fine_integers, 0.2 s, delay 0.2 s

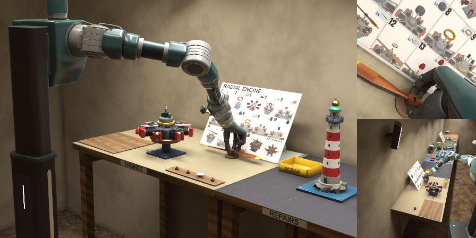R 565 -458 829, -1 0 -100, 96 -29 -1, 19, tips 15 29 125, 24 64 126, 6 61 125, -10 40 65, -21 39 58. Base. Camera -1374 -1299 1433, 85 48 -22, 49 -87 0
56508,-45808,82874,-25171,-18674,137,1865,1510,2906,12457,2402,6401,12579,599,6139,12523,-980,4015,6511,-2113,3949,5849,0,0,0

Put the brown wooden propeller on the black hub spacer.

56580,-45803,84425,-25173,-18673,138,301,1618,4500,11961,2227,5403,12279,607,5333,12215,-977,4009,6084,-2026,4054,5502,1,-3,0
